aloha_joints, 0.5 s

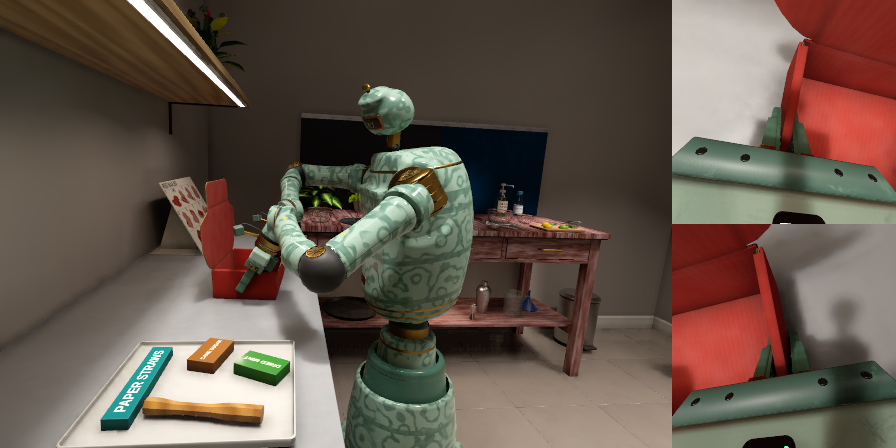R joints 104 34 -115 123 75 -87 130, 480 -131 23, 47 -2 -88, -7 -100 -1, 16. L joints 67 34 -71 120 74 -112 107, 504 112 37, 50 -5 -87, -8 -100 1, 10. Torso joints 272. Base. Camera 384 1104 384, -12 -98 -17, -99 11 5
[1.178, 0.601, -1.245, 2.089, 1.295, -1.956, 1.867, 0.09, 1.807, 0.592, -2.008, 2.153, 1.312, -1.526, 2.271, 0.15, 0.272, 0.000, 0.000, 0.000]

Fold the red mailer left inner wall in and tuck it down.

[1.169, 0.599, -1.244, 2.073, 1.277, -1.934, 1.839, 0.04, 1.778, 0.587, -2.025, 2.142, 1.248, -1.529, 2.293, 0.15, 0.271, 0.000, 0.000, 0.000]
